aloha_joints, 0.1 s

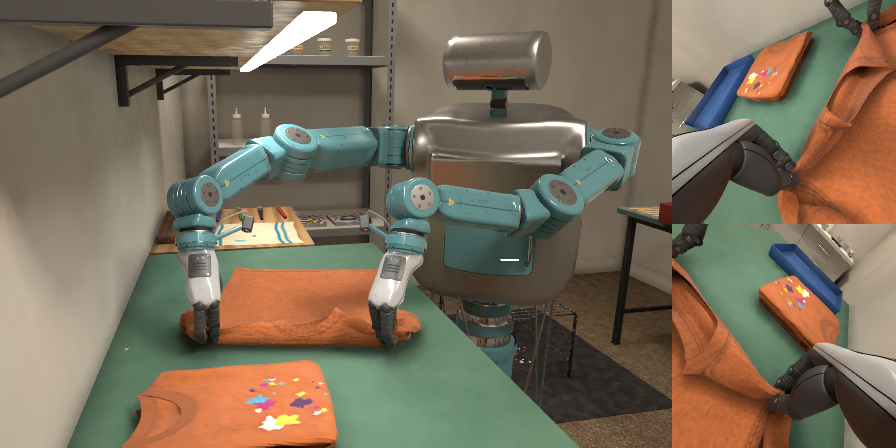R joints 109 35 -125 32 -44 58 139, 684 -408 29, -19 -10 -98, 86 46 -21, 0, tips 17 36 125, 22 51 126, 3 48 124. L joints 86 -22 -58 42 31 -84 49, 602 -132 30, -22 2 -98, -97 9 22, 0, tips 15 -37 125, 21 -51 126, 5 -48 125. Torso joints 185. Base. Camera 1398 35 414, -92 -30 -24, -31 95 0
[1.493, -0.387, -1.015, 0.731, 0.534, -1.472, 0.858, 0.00, 0.015, -0.037, 0.125, 0.021, -0.051, 0.126, 0.005, -0.048, 0.125, 1.907, 0.607, -2.176, 0.567, -0.762, 1.011, 2.418, 0.00, 0.017, 0.036, 0.125, 0.022, 0.051, 0.126, 0.003, 0.048, 0.124, 0.185, 0.000, 0.000, 0.000]

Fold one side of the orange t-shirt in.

[1.528, -0.407, -1.033, 0.649, 0.589, -1.443, 0.825, 0.00, 0.019, -0.069, 0.110, 0.019, -0.031, 0.116, 0.005, -0.039, 0.119, 1.884, 0.562, -2.175, 0.483, -0.757, 1.056, 2.403, 0.00, 0.019, 0.069, 0.110, 0.019, 0.029, 0.115, 0.005, 0.041, 0.120, 0.184, 0.000, 0.000, 0.000]
